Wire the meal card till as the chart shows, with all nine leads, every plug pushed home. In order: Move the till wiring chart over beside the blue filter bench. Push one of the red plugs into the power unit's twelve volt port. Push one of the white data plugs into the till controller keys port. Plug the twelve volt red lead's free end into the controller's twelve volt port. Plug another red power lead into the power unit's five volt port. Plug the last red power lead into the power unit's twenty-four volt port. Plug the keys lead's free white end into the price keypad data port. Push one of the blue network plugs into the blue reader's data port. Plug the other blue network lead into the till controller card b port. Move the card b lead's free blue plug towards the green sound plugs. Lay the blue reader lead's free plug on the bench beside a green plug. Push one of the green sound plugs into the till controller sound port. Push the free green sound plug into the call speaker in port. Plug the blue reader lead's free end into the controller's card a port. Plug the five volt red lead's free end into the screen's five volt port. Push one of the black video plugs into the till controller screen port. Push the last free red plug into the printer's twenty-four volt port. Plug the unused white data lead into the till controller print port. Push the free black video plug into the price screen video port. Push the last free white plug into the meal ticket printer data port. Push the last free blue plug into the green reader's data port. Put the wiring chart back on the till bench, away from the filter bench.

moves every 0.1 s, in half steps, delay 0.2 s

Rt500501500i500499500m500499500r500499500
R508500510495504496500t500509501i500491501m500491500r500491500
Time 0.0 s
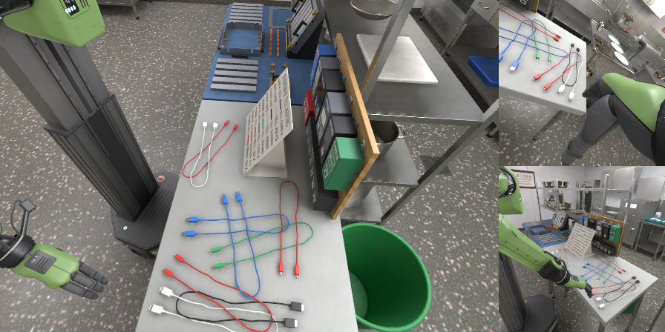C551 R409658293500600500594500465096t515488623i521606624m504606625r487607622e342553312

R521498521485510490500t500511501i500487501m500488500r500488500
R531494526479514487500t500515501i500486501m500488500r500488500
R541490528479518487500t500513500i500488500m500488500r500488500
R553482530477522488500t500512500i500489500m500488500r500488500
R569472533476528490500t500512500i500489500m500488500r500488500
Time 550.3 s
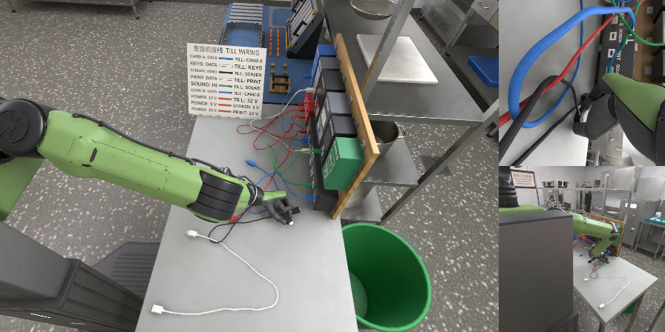C551 R541696350555563445570500571007t515531624i515563625m507544570r490541562e491603317

Rm500500497r500501497
hold
hold
R500500500
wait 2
R500496500499500497500t502511497i502489497m500501499r500501499
R500488500498500495500t502512497i502488497m500501498
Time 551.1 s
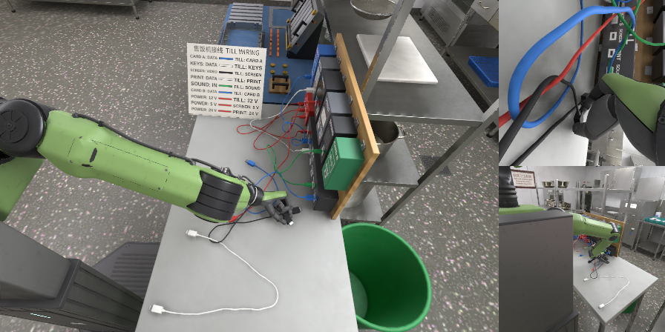C551 R541696350555563445570500571007t515531624i515563625m507544565r490541558e491603317

R500478500496500492500r500501499
R498468499496498488500r500501499
R497464501494498485500
R497464501493500485500
R498478499
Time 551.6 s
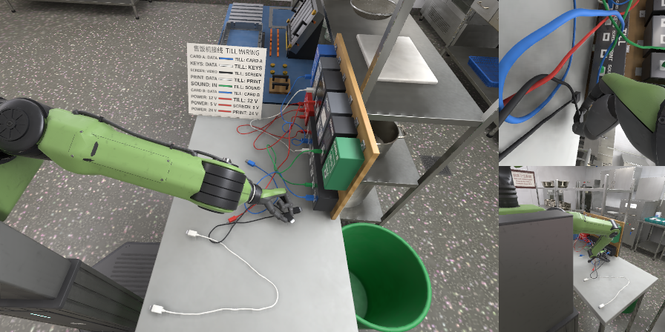C551 R541689350561556444569497572007t515531624i516563625m507545563r490543556e493598321

R498492499497500497500
hold
R500500500
R497496501499500497500
R485476512493496491500
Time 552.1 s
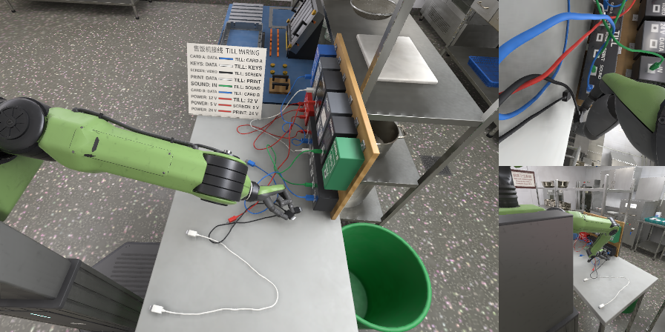C551 R541686350563552442569496572007t515531624i516563625m507545563r490543556e493597322

R473456524488492485500
R464452543488490487500
R459458556487490494500t501514496i501487496m500500499
R460466567492488499500t501512496i501488496
R465476570496486505500t501514496i502487496
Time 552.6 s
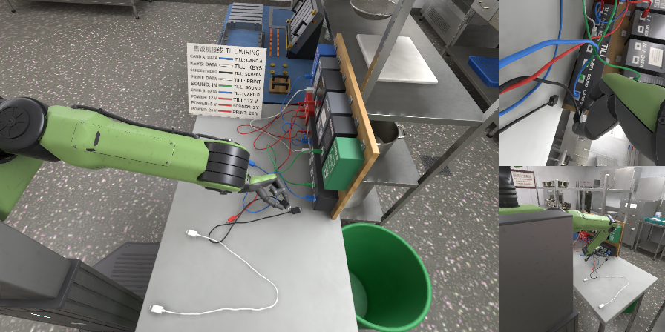C551 R534676359571541443564497577007t515532624i515563625m507545563r490543556e495594327

R470484574497482509500t502512497i502488497
R475488578498480512500
R484492581502478513500
R493496580504476514500
R504498580502474513500t501515495i502486495
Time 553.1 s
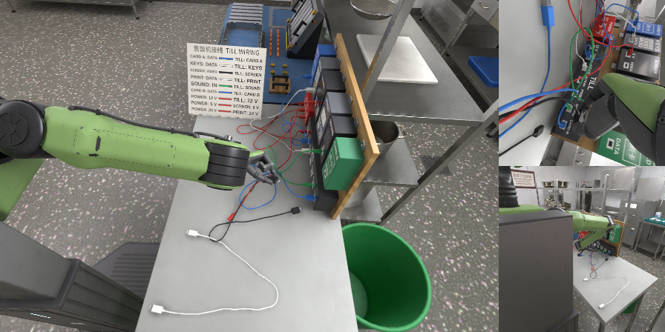C551 R527672380576546454550504587007t515531624i516562626m507545562r490543556e494596330

R513498579502472511500t502518494i503483494
R525500574504472512500t502521493i503481493
R538500568505472510500t503523491i503479491
R554504557503472510500t504526490i504476490
R566506546501472509500t504527489
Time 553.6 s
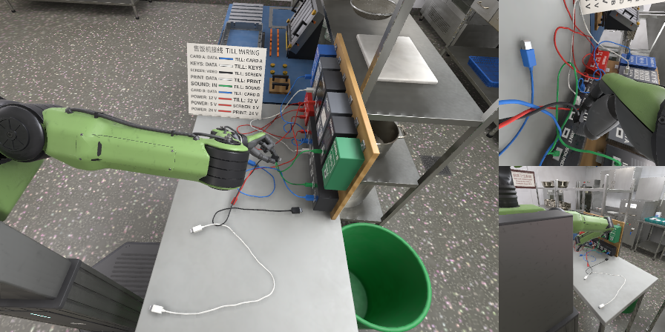C551 R532672401579556475526506596006t515532624i515562625m507545562r490543556e494597331

R572512529501472511500
R573516515501472511500i501475489
R566526504503474510500
R550536496506478508500t507525490i499474488
R527526495505486504500t509524491
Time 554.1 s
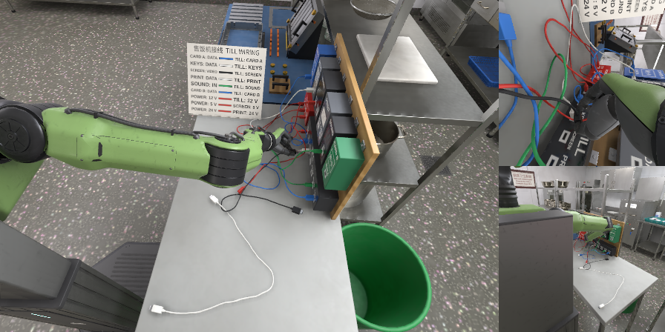C551 R551677408578563496500506600004t511534623i524561626m507545562r490543556e494600331

Rt511524491
R499500504502498501500t511522492i501478491
Rt507515495i501486495r500500499
Rt502512496i501490497
Rt499512496
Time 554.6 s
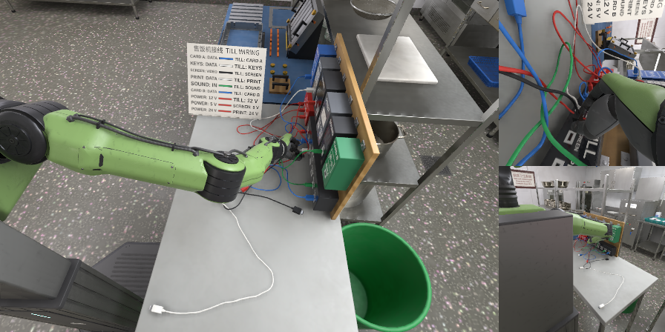C551 R555680408576565503493504600006t519532624i515561625m507545562r490543556e492606329

Rt498512497
hold
R500500500
R506506496497494497500
R510512491494488494500
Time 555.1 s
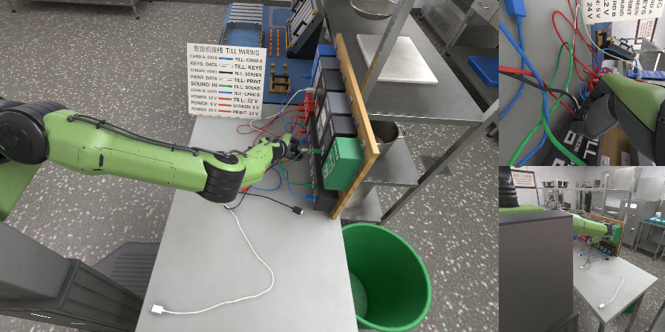C551 R555680408576565503493504600007t518531625i515562625m507545562r490543555e492606329

R510516491493486491500
R511516491493486491500
R513514492498492493500t499513496
R515510494501496496500
R511506498501498496500
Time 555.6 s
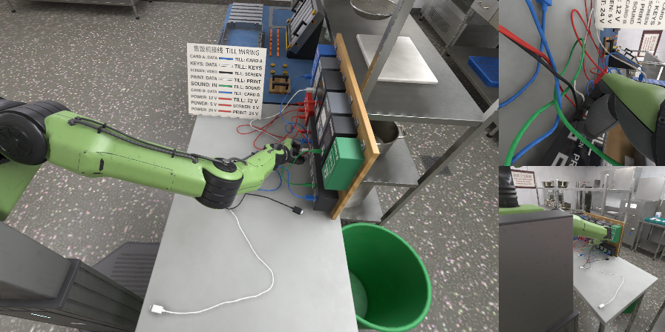C551 R558684406580560508483510598007t518531625i515562625m507545562r490543555e490612328

R509502499
R504502499
hold
hold
hold
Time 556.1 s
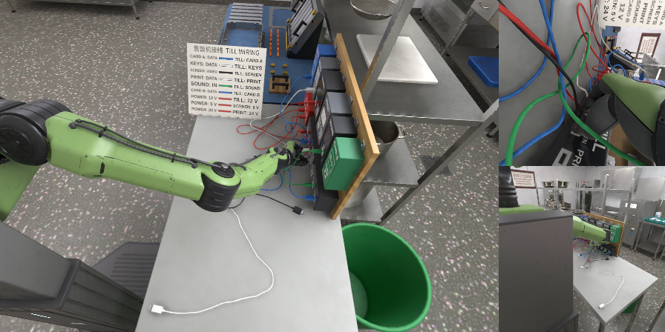C551 R560685405581558509483509598007t516532624i515563625m507545562r490543555e489614329

R499498502505512504500
R499496502508522507500
R499498502506516506500
Rt499512496i502488496
hold
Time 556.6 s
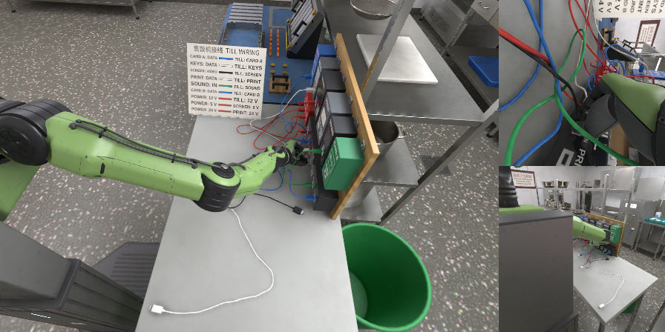C551 R560685405579561503492505600007t516532624i515563625m507545562r490543555e489615329

hold
hold
hold
R501500503504510501500
R503500503507518505500
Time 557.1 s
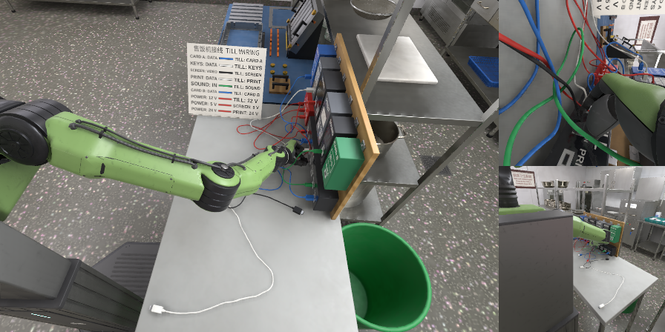C551 R560685405579561503493505600007t514531624i515562625m507545562r490543555e489615329

R503500503505514504500
R504500501502506501500
R504500499
R506498500t503513497
Rt503516495i502487496
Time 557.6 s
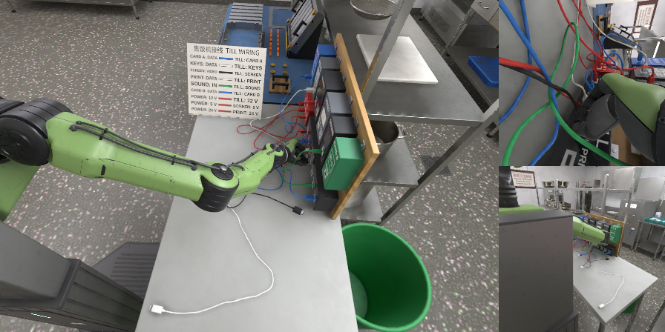C551 R561685406578562498502501600007t514531624i516562625m507545562r490543555e488617330

R505500498500500500500t502519494i502484495
Rt502522493i503482494
Rt502524491i504479492
R504500499t502527489i504476489
R503500499
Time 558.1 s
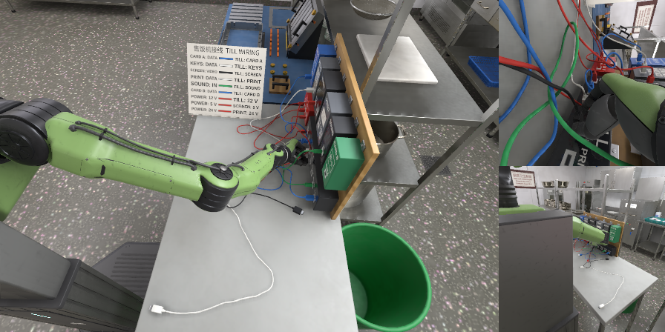C551 R561685406578562498502501600006t516532624i516562625m507545562r490543555e488617330

R499502497t503522492i498478491
Rt510512497i489487495
Rt514506499i489489496
R503498497t514513496
R507500498t507513496i500490497
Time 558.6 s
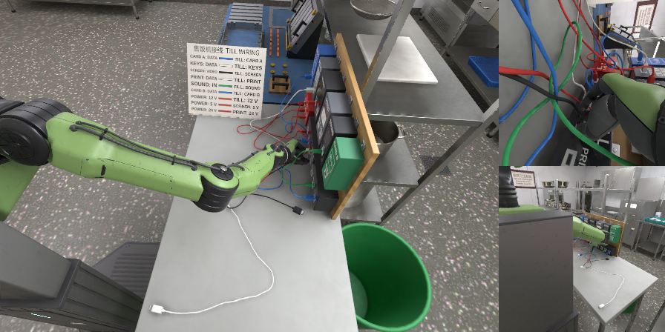C551 R561685405578562498502501600007t514531624i517562625m507545562r490543555e488617330

Rt501513496
R505502498t499515495i502487496
Rt498518494i502484494
Rt499520493i503481493
Rt499522492i504479492
